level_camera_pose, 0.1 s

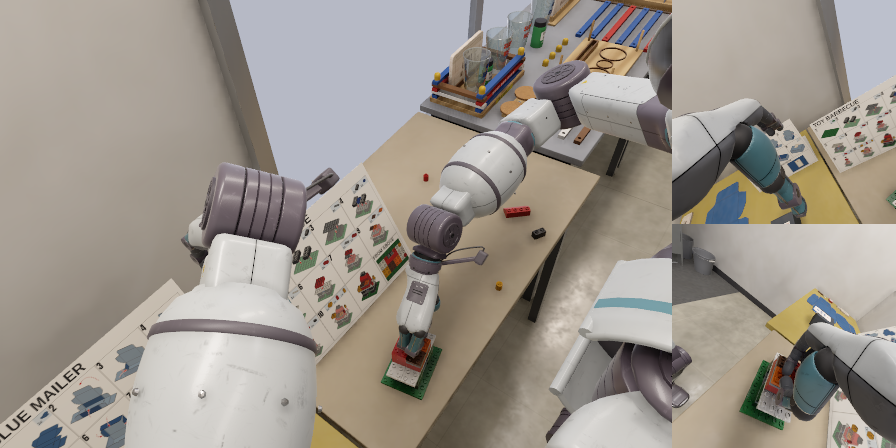R 56 960 519, -3 100 -6, -49 -7 -87, 0, tips 24 46 132, 28 69 134, 9 54 93. L -194 546 408, -1 100 0, 77 0 -64, 119, tips 22 14 152, 30 -130 154, 6 -130 154. Base. Camera 1052, -9 74 67, 99 12 0
R514740380497600494451493413000t500500500i500500500m500500500 L451637352499600500577500436119t500500500i500500500m500500500 B500500500

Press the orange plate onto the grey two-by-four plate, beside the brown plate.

R514743380497600494451493413000t500502499i500498499m500500496
